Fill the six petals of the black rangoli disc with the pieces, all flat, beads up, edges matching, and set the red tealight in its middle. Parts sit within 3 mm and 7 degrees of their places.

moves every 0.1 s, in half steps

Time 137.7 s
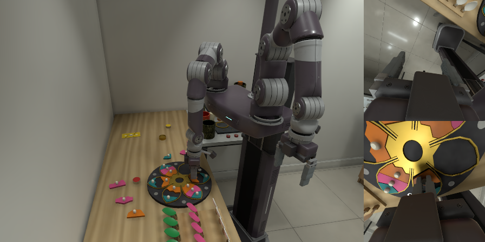C527 R514686467500600500501500600012e517560476 L588622395500600499458501591094e585505432

R496504500
R498504502
R500502502
hold
R500500502
hold
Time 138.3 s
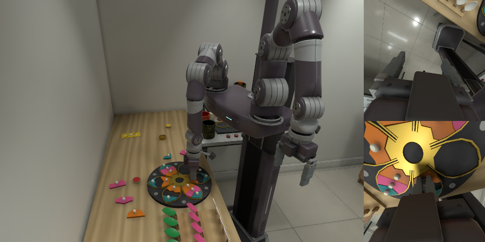C527 R513687467500600500501500600012e517561476 L588622395500600499458501591094e585505432

R500500502500500500510
R500500502500500500507
hold
hold
R500496502
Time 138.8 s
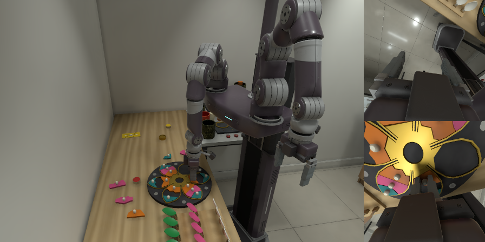C527 R513687467500600500501500600019e517561476 L588622395500600499458500591094e585505432

R500486502
R498474504500502500500
R493470513500506500500
R483472530500510500508
R466478554500516500500
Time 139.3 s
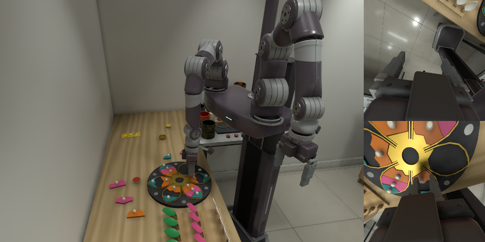C527 R510681471500600500506500600027e515555479 L588622395500600500458500591094e585505432

R449486579500522500500
R437494596500528500500
R432498605500532500500
R432498607502532502500
R432498607502532502500
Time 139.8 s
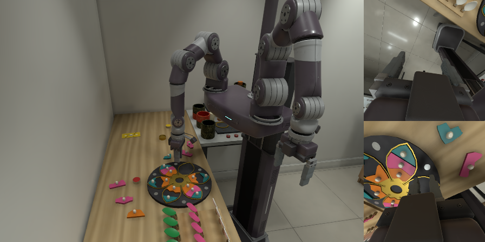C527 R495679494500600499530501596027e501553501 L588622395500600499458500591094e585505432

R433500600502530502500
R439500596502528502500
R449500581502524502500
R461500563502520500500
R473500543502512502500
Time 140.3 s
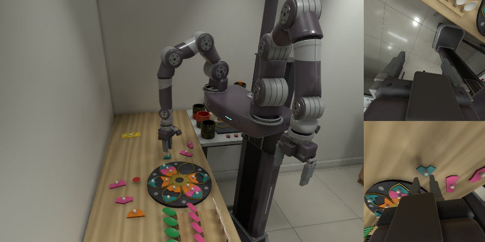C527 R479679518501600499552500585027e488553520 L588622396500600499458501591094e585505432

R483500526502506502500
R493500513
hold
hold
hold
R508508497
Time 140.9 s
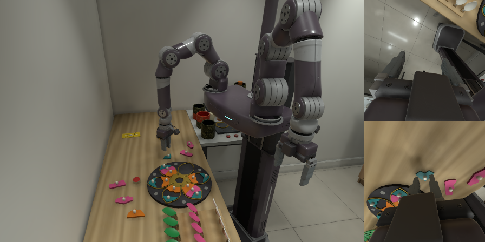C527 R477679520500600500553500585027e485553522 L588622395500600499458501591094e585505432

R515520492
R517530490
R515536490
R509536495
R502530500
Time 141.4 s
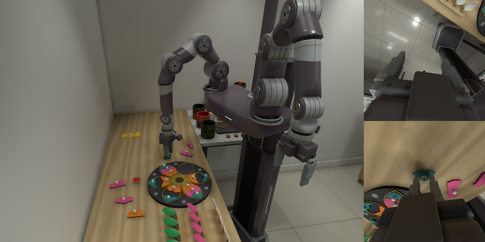C527 R480688517500600501553500585027e488561520 L588622395500600499458501591094e585505432

R500518502
R500510502498502500481
R500504500
hold
hold
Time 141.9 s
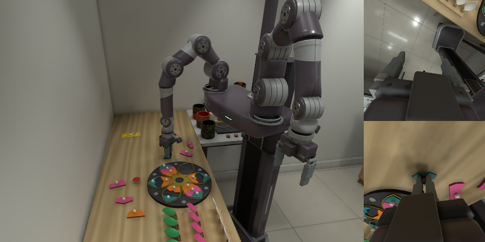C527 R480691517500600500554500584012e489564521 L588622395500600499458501591094e585505432

R500498502
R500488502
R502476502500498500500
R502466500500490500500
R506464497500478500500
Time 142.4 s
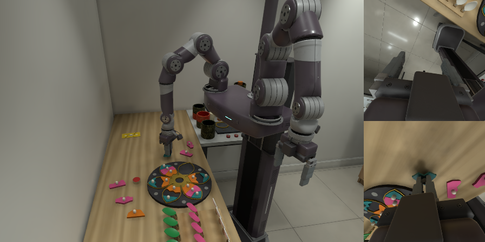C527 R480685517500600500550500587012e489560521 L588622395500600499458501591094e585505432

R515466490500458500500
R526472481500438500500
R537480471500422500500
R548488464500412498500
R552494462500408498500
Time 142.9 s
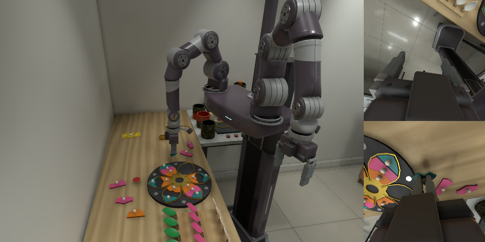C527 R490680510500600500485500599012e496554515 L588622395500600499458501591094e585505432

R550498462500408500500
R550500460500408500500
R548502462500408498500
R544504465500416498500e534504464
R540502467498424498500e528504462 Le500502504
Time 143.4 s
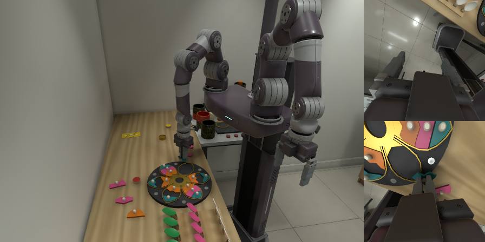C527 R503680500500600501418499557012e505554504 L588622395500600499458501591094e585505432

R535502474498436500500e524502467
R526502479498450500500
R519502488500466500500
R511500493500480500500
R506500497
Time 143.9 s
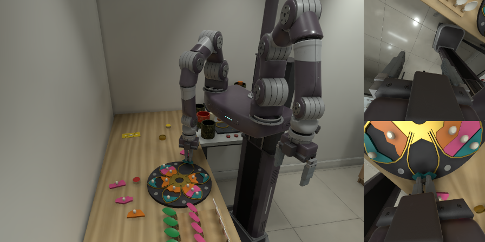C527 R508681495499600500403499524012e510554498 L588622395500600499458501591094e585505432

R502500500500498498500
hold
hold
hold
R498506500
R496514500
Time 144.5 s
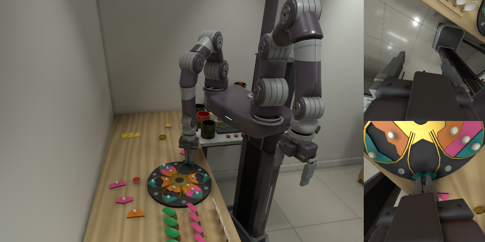C527 R509681495500600500403500524012e510555498 L588622395500600499458501591094e585505432

R496518500
R498516502
R500514502
R502510502
R502506504
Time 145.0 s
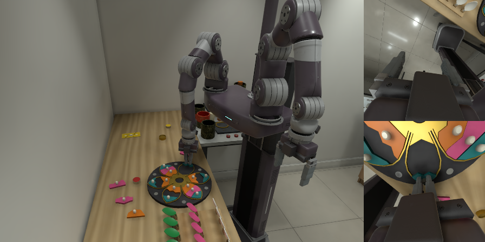C527 R508686495500600500403500524012e509559497 L588622395500600499458501591094e585505432

R501506508
R501506506
R500506504
hold
hold
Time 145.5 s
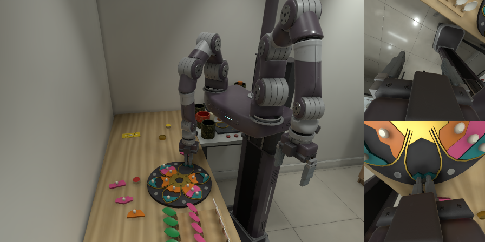C527 R508687496500600500403500524012e509560497 L588622395500600499458500591094e585505432

hold
R500500502500500500510
R500500502500500500507
hold
hold
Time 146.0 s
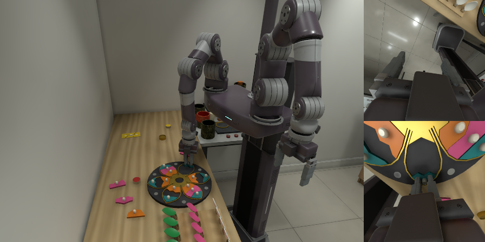C527 R508687496500600500403500524019e509561497 L588622395500600499458501591094e585505432

R500492502
R500482502
R498472504500500500507
R497464510
R494464521
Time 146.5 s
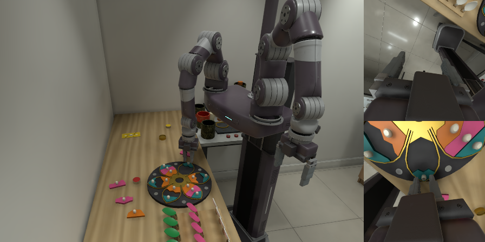C527 R508682497500600500403500524026e509555499 L588622395500600499458500591094e585505432

R488472536
R487482540
R489490529
R494496517
R499498506
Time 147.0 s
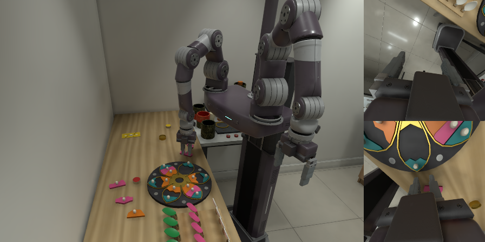C527 R505677504500600500403500524026e506551505 L588622396500600499458501591094e585505432

hold
hold
hold
B501501497
B503503487
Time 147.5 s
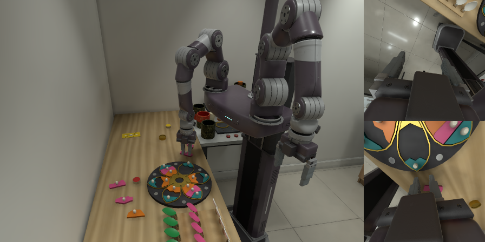C527 R505677504500600500403500524026e506551505 L588622395500600499458501591094e585505432

B505505473
B508507458
B511510446
B514512437
B515513431
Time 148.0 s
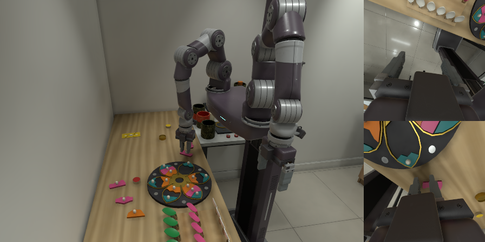C527 R504677510500600500408500540026e504551510 L567622389500600499474501596094e570505426

B516513426
B516513426
B515512429
B513511436
B511510444
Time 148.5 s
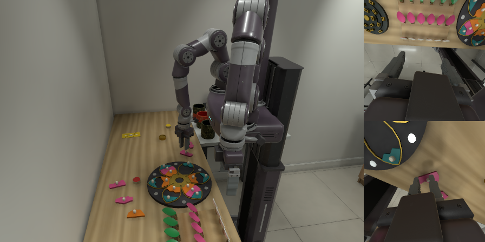C527 R503677520500600500422500562026e503551520 L532622387500600500500500600094e545505421

B509509455
B507506468
R502498502 B504503482
hold
hold
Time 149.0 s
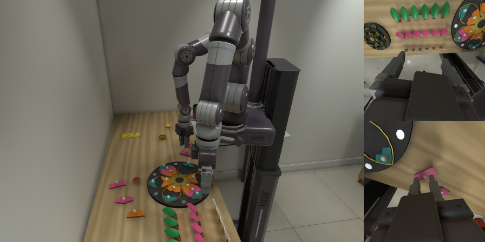C527 R503677524500600500429500570026e504551524 L518622388500600500510500599094e535505421

hold
hold
hold
hold
hold
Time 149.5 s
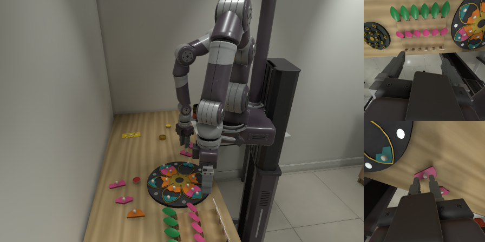C527 R503677524500600500429500570026e504551524 L519622388500600500510500599094e535505421

hold
R507512507
R511526511
R514536513
R514542513
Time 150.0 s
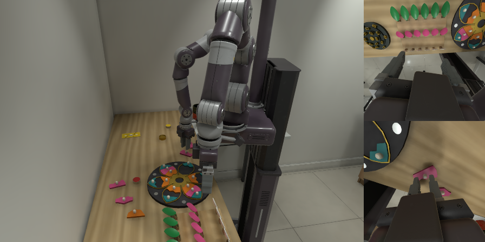C527 R505682525500600500429500570026e503556525 L519622388500600500510501599094e535505421

R507540509
R503534506
R502522502
R502514502500500500482
hold
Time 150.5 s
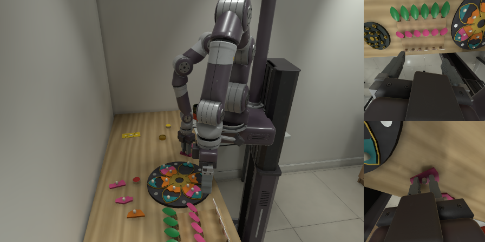C527 R506691526500600500429500570018e501564526 L519622388500600499510501599094e535505421

hold
hold
R502498500
R502488500500500500496
R500474500
R499460492500498500500
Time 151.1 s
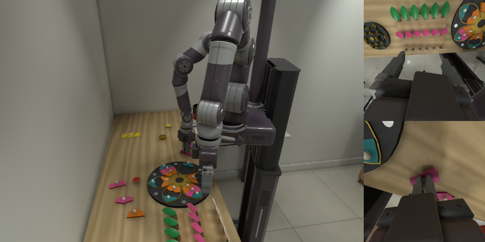C527 R506688526500600500429500570012e501561526 L519622388500600499510501599094e535505421

R495452478500496500500
R490458451500494500500
R483472421500490500500
R478484398498488500500e514486418
R475494386498488500500e506496413
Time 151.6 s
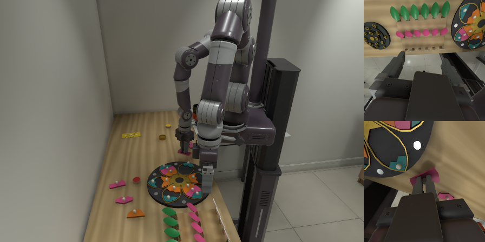C527 R503679510500600501424500565012e506552511 L519622388500600499510501599094e535505421

R472500382498486500500e513506418
R472502380498486500500e522512429 Le502504504
R474500380500486500500
R476498378498486500500
R476500378498486500500
